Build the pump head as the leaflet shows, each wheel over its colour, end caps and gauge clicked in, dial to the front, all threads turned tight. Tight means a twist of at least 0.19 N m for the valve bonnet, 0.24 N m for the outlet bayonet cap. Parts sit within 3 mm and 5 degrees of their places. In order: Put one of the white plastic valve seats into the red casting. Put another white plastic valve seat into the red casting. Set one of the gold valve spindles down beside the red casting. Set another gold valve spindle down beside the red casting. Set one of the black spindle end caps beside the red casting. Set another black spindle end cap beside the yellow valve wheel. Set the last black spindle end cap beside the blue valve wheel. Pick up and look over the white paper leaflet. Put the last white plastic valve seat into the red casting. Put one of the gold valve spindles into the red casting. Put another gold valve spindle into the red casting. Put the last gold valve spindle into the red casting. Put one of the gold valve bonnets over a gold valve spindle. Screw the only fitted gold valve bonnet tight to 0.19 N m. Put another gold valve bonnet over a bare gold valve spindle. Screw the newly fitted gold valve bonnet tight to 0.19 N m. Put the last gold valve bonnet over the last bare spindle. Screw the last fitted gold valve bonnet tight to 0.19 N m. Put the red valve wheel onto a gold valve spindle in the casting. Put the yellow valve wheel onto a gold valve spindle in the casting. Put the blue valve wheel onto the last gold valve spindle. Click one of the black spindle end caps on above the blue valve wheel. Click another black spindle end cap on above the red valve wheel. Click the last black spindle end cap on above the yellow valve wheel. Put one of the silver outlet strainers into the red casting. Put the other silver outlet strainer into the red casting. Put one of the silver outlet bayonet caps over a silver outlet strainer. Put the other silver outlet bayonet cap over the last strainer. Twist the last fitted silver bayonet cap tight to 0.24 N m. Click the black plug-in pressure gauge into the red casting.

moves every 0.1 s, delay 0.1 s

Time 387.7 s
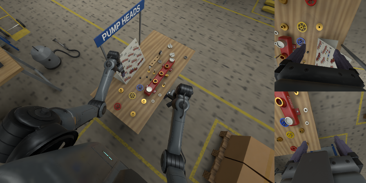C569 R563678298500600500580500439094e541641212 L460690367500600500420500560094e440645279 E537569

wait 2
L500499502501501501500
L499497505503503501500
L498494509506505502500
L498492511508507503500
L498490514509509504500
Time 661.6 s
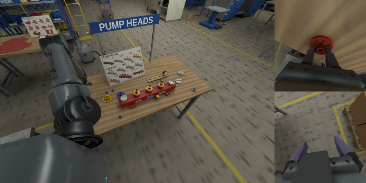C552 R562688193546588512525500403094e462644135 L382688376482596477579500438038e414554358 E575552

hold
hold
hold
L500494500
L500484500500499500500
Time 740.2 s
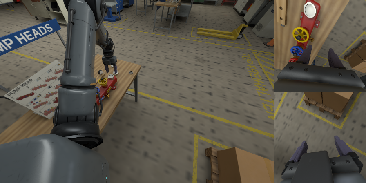C552 R556692193546588512526500403094e457649134 L448635409498599485599500486056e457521351 E575552

L530504542
L530508541
L528511539
L522515530
L513518519
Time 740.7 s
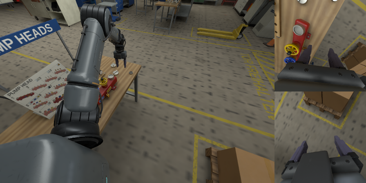C552 R556692193546588512526500403094e457649134 L464639430498599484599500486056e459538361 E575552

L506513508
hold
hold
hold
B503503500
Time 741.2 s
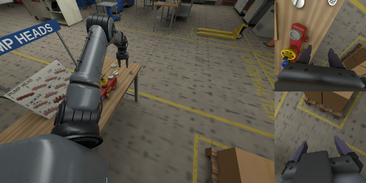C552 R556692193546588512526500403094e457649134 L465643432498599485599500486056e460542363 E575552

L500500500 B510513499
B520525497
B527534496
B527535496
B522528497
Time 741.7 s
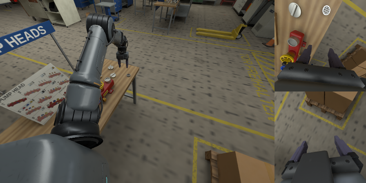C552 R562689194546588512525500403094e462645135 L474638434498599485599500485056e467539364 E575552

B513515498
hold
hold
hold
hold
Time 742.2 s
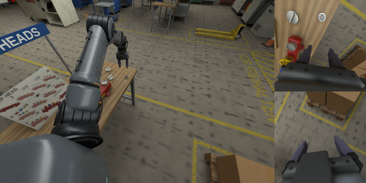C552 R560689189546588512526500403094e461645131 L469639429498599485599500486056e464539360 E575552

hold
L500500500
hold
hold
hold
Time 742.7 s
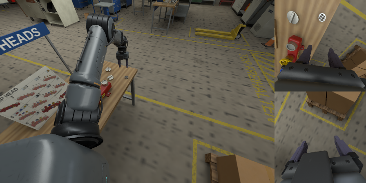C552 R560689190546588512526500403094e461645131 L470639430498599485599500486056e464539360 E575552

R500501500 L500501500
R500506500e500506500 L500506500e500506500
R500512500e500513500 L500512500e500513500
R500518500e500519500 L500518500e500518500
R500522500e500520500 L500522500e500521500
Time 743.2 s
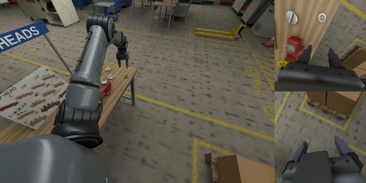C552 R561693189546588513526500404094e462650130 L470643429498599485599500486056e465543359 E575552

R500525500e500520499 L500525500e500523501
R500524500e500520499 L500525500e500523501
R500521500e500520500 L500522500e500521500
R500520500e500520500 L499520500e500520500
R500519500e500520500 L499518500e500519499
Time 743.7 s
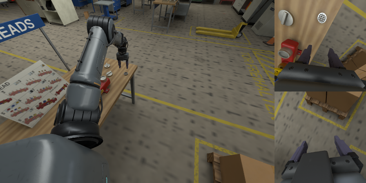C552 R561692191546588512526500403094e462647132 L470643431498599485599500486056e464542362 E575552

R500519500e500520500 L500519500e500519500
R500519500e500520500 L501520500e500520500
R500519500e500520500 L500520500e500520500
R500520500e500520500 L500520500e500520500
R500520500e500520500 L500519500e500519500
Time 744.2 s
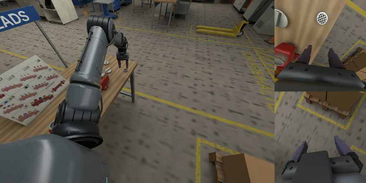C552 R560692189546588512525500403094e460647131 L471643430498599485599500486056e465542361 E575552

R500520500e500520500 L500520500e500520500
R500519500e500520500 L500519500e500520500
R500518500e500520501 L500518500e500519500
R500515500e500520501 L500515500e500517499
R500510500e500516501 L500510500e500512499
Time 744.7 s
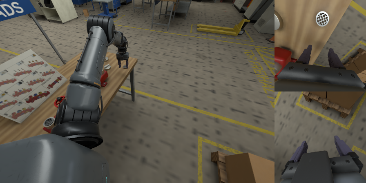C551 R562688193546588513527500404094e463644133 L469639432498599485599500487056e464538363 E575552

L500504500
R500501500
hold
hold
hold
L501498511504503499503
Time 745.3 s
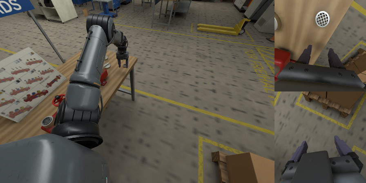C551 R562689192546588513526500404094e463645133 L470639431498599485599500486056e465539362 E575552

L502497524509507498500
L504503537513511497500
L505511543516513496500
L504515538515512496503
L503515527512509497500
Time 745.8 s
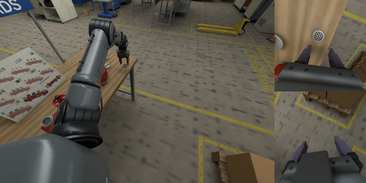C551 R562689192546588513526500404094e463645133 L472641448503600506595499469059e464547365 E575552

L502510514507505498500
L501503505
hold
hold
hold
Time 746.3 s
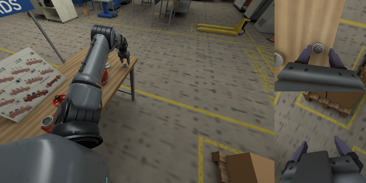C551 R562689192546588513526500404094e463645133 L473644453506599514593500463059e464549366 E575552

hold
L501501500
hold
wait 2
L497508501
L494515502
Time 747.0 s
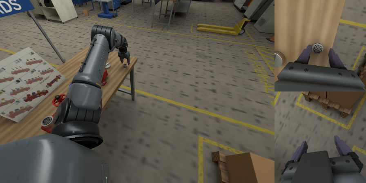C551 R562689192546588513526500404094e463645133 L473645453506599514593500463059e464550366 E575552

L495517501
L499514501
L500508501
hold
hold
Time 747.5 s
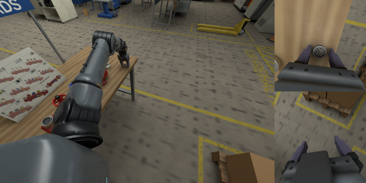C551 R562689192546588513526500404094e463645133 L472652454506599514593500464059e463555367 E575552

hold
L500500500500501500473
hold
L500500500500500500500
hold
